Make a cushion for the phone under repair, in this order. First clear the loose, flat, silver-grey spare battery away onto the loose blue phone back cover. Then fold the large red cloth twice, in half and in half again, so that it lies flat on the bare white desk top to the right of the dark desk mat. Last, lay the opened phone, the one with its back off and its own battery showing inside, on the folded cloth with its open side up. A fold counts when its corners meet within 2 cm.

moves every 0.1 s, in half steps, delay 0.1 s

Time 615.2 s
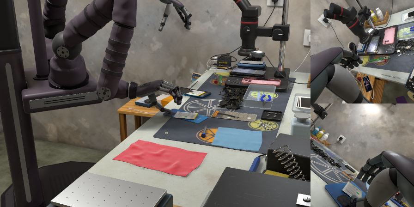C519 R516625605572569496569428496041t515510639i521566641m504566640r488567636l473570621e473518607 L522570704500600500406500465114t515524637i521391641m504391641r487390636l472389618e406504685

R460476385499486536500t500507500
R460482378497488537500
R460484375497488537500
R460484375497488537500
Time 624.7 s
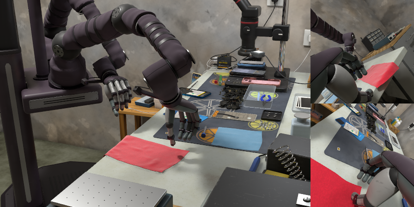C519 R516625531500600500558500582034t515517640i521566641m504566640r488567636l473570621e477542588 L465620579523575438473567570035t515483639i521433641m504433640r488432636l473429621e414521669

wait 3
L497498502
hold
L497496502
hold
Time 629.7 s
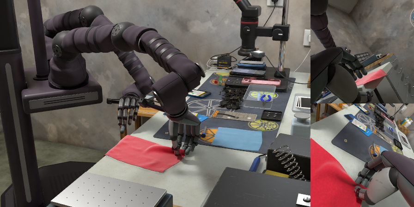C519 R516633526494600500549503587000t515533640i521548641m504548641r488546636l473546621e476556581 L469634576491556418494582557035t515483639i521433641m504433640r488432636l473429621e436551668

R494508499t500506500i500494500m500494500
Rt500504500i499494499
Rt501510497i499493497m500497498
Rt502520494i498489495m500495497
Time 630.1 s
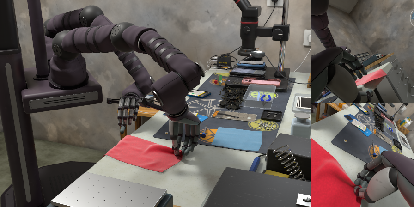C519 R516633526494600500549502587000t515532641i522546642m504544642r488542636l473545621e476556581 L469634576491556418494582557035t515483639i521433641m504433640r488432636l473429621e436551668

Rt502525491i497485493m501494496
R493508500
Ri497485493
R494508499
R498498501500500500500
R497496502
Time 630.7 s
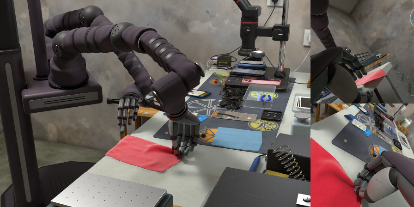C519 R516633526494600501549502587000t515534641i522546642m504544641r488542636l473545621e476556581 L469634576491556418494582557035t515483639i521433641m504433640r488432636l473429621e436551668

R499494508
R503492520499498498500
R507490530500496497500
R510492535500494497500
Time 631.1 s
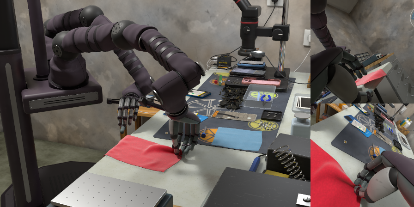C519 R517633528495600501548502588000t515534641i522546642m504544641r488542636l473545621e477555582 L469634576491556418494582557035t515483639i521433641m504433640r488432636l473429621e436551668

R510496535500494497500
R512496536502494496500
R507496530
hold
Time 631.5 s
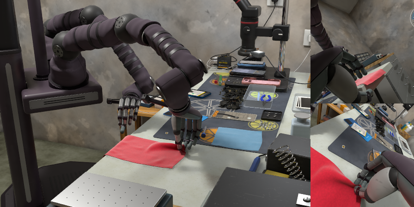C519 R519632535497600501545500589000t515534641i522546642m504544641r488542636l473545621e480549587 L469634576491556418494582557035t515483639i521433641m504433640r488432636l473429621e436551668

R499498506500498500500
R498498501
hold
hold
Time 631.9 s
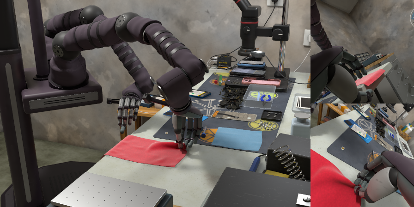C519 R520632535497600501544500590000t515534641i522546642m504544641r488542636l473545621e480549587 L469634576491556418494582557035t515483639i521433641m504433640r488432636l473429621e436551668

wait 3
L504502485
L511508467500498500500
L514514452500496500500
L515514449500494500500
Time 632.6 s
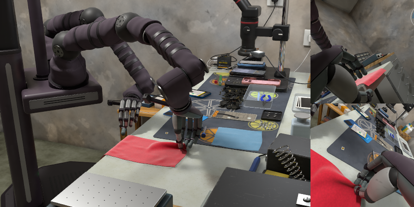C519 R520632535497600501544500590000t515534641i522546642m504544641r488542636l473545621e480549587 L471636571492556418493582557035t515483639i521433641m504433640r488432636l473429621e436555667

L510508453
L503504460
L498500467
L496496471
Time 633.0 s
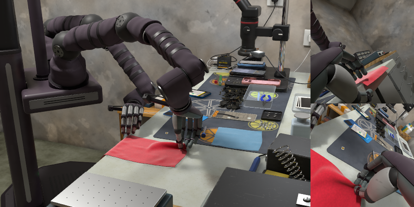C519 R520632535497600501544500590000t515534641i522546642m504544641r488542636l473545621e480549587 L473637563493556418492582557035t515483639i521433641m504433640r488432636l473429621e436561665

L496496481
hold
hold
hold
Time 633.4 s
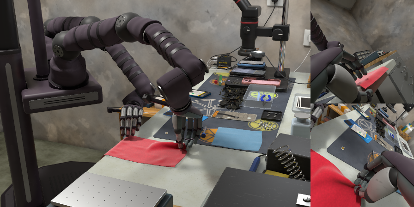C519 R520632535497600501544500590000t515534641i522546642m504544641r488542636l473545621e480549587 L473637561493556418492582557035t515483639i521433641m504433640r488432636l473429621e435562664

L498494501r500502500l500503500
L498490501t500496500i500503499r500505500l500505500
L498486501i500505500m500504500
L497484502t500496500r500505500l500505500
L497482502t500496500i500504500m500504500e490486497
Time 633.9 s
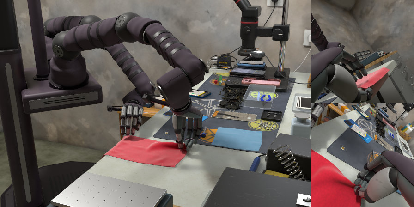C519 R520632535497600501544500590000t515534641i522546642m504544641r488542636l473545621e480549587 L473635561493556418492582557029t515480639i521437640m504435640r488437636l473434621e435561664

L497482502i500505500m500504500r500504500l500505500
L498482501t500497500m500504500r500503500
L500484503t500497500i500505500m500504500r500505500l500504500
L501486502t500496500m500504500r500503500
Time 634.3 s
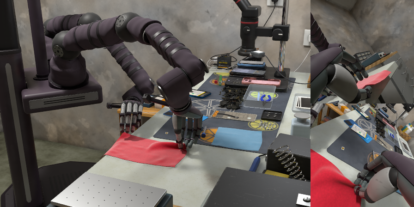C519 R520632535497600501544500590000t515534641i522546642m504544641r488542636l473545621e480549587 L473632561493556418492582557019t515475639i521443641m504441640r488442636l473440621e434558664

L503490500t500496500i500505500m500504500r500505500l500504500
L503494500t500496500m500504500
L504498502t500496500i500505500m500504500r500505500l500505500
L501502504t500496500i500505500m500504500r500505500l500505500
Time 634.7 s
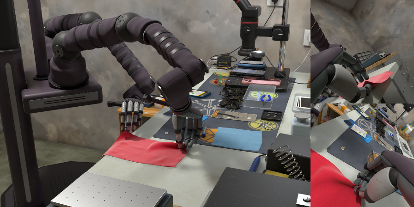C519 R520632535497600501544500590000t515534641i522546642m504544641r488542636l473545621e480549587 L474631561493556418492582557008t515470639i521448641m504446640r488448636l473445621e434557664

L501502504t500496500i500505500m500504500r500505500l500505500
Lt500496500i500505500m500504500r500505500l500505500
Lt500496500i500505500m500504500r500505500l500505500
L497498502t499495500i500506499m500504500r500505500l500505500
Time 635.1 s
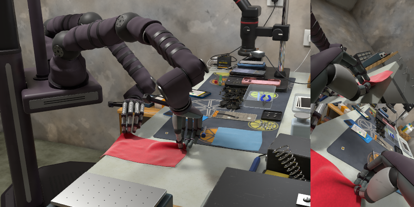C519 R520632535497600501544500590000t515534641i522546642m504544641r488542636l473545621e480549587 L474632561493556418492582557000t515467640i521453642m504451640r487455636l473452621e435558665

Lt500494500m500504500
Lt500496499i499503499m500504500
Lt501498499m500505500
Lt501491497i499507497m500501499
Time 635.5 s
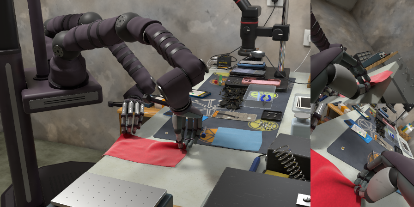C519 R520632535497600501544500590000t515534641i522546642m504544641r488542636l473545621e480549587 L474632561493556418492582557000t514467640i521454642m504456641r487458636l473455621e435557665

Lt502483495i499510496m500501498
Lt503476492i498513494m500503497
hold
hold
hold
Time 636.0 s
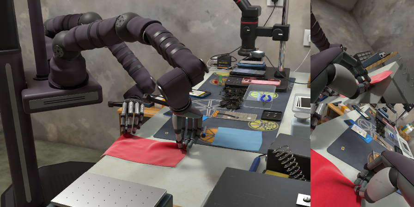C519 R520632535497600501544500590000t515534641i522546642m504544641r488542636l473545621e480549587 L474632561493556418492582557000t513463640i522455642m504454640r487458636l473455621e435557665

hold
Le514502512
L498500501e529504526
Le545506541
Le548510544
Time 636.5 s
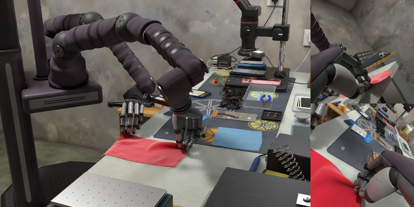C519 R520632535497600501544500590000t515534641i522546642m504544641r488542636l473545621e480549587 L474632561493556418492582557000t513463640i522455642m504454640r487458636l473455621e439558669

Le548512549
Le544516547
L498496501e540518545
Le539526543
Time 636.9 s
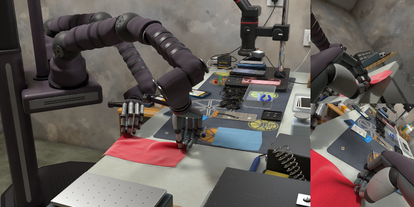C519 R520632535497600501544500590000t515534641i522546642m504544641r488542636l473545621e480549587 L474632561493556418492582557000t513463640i522455642m504454640r487458636l473455621e448560677

L498496501500500500500e536528543
Le535532544
L497498502e533536545
L497496502e527532540
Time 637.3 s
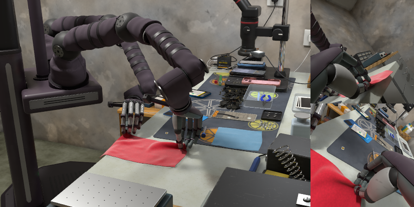C519 R520632535497600501544500590000t515534641i522546642m504544641r488542636l473545621e480549587 L474632561494556418492582557000t513463640i522455642m504454640r487458636l473455621e454565686

R497492500 L497490500503500500500e514512522
R496490498502502499500 L496486495
R495486496 L495480494506500501500
R493484498503502498500 L493480490506500501500
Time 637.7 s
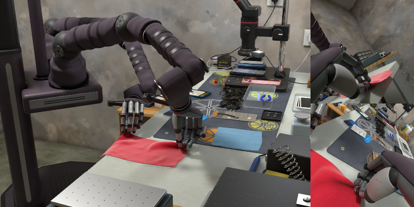C519 R520631535497600502545500589000t515534641i522546642m504544641r488542636l473545621e479549587 L474631561494557418492581558000t513463640i522455642m504454640r487458636l473455621e456566689

R494482495 L492476489507500500500
R491482492503502498500 L492476486507500500500
R490484490503502498500 L490474483508500501500
R488484487505502496500 L488476477508500501500
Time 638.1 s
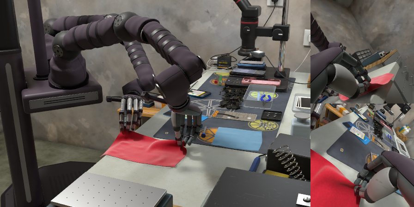C519 R519629534498600504546497589000t515534641i522546642m504544641r488542636l473545621e478549585 L473627559493561421492578561000t513463640i522455642m504454640r487458636l473455621e454561687

R488484484505502496500 L486474471508500501500
R485486479505502496500 L482478466508500501500
R485490476504502495500 L482482461510500500500
R484492475505502494500 L480488460510500500500
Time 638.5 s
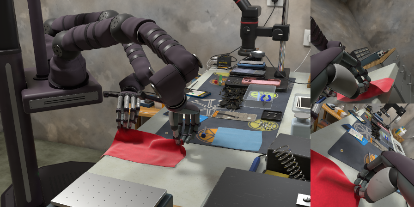C519 R517626531500600506546494588000t515534641i522546642m504544641r488542636l473545621e476550582 L471624554492565424491575565000t513463640i522455642m504454640r487458636l473455621e452558683

R484496472505504494500 L479494458510500500500
R483502473505504494500 L479500458511500502500
R484506475505502494500 L480506460511500502500
R485506476505502494500 L481510464511500502500
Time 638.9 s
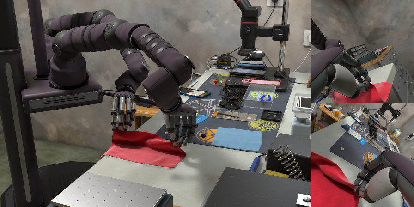C519 R515626525504599510548489587000t515534641i522546642m504544641r488542636l473545621e470555575 L467623545491570429490570571000t513463640i522455642m504454640r487458636l473455621e444557674

R487508479504502495500 L483514470510500500500
R488508484504502495500 L485514473510500500500
R489508485503502498500 L489514478507498500500
R489508488503502498500 L490514483507498500500
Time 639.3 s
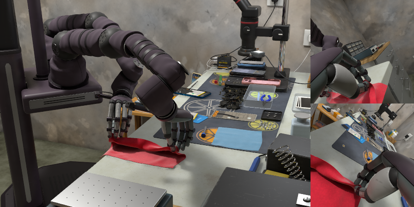C519 R513628521507599513548485586000t515534641i522546642m504544641r488542636l473545621e466561571 L465626540491575434490565575000t513463640i522455642m504454640r487458636l473455621e438559667

R493508490503502498500 L491514487
R492508493 L490510490504500499500
R495506496502502499500 L492508493
R496504498 L494508495503500500500
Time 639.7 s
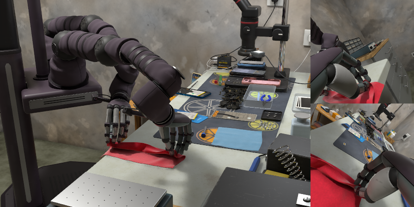C519 R512630519508599514549483585000t515534641i522546642m504544641r488542636l473545621e464566568 L463629537491577437490563577000t513463640i522455642m504454640r487458636l473455621e435561664

L496504498
hold
hold
hold
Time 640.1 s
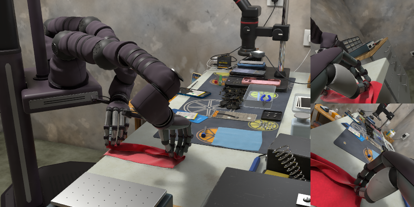C519 R512631519508599515550483585000t515534641i522546642m504544641r488542636l473545621e463567567 L463630536491577437489562578000t513463640i522455642m504454640r487458636l473455621e435562664

R497498502
hold
hold
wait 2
Le503508500
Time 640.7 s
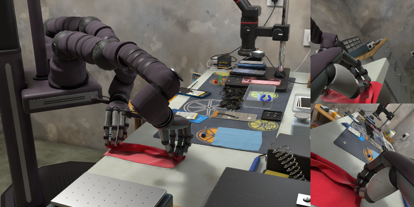C519 R512631518508599515550483585000t515534641i522546642m504544641r488542636l473545621e463567567 L463630536491577437489562578000t513463640i522455642m504454640r487458636l473455621e435562664

hold
Le508512501
R497498502498502501500 L498498501
R496498498495506504500 L497500500
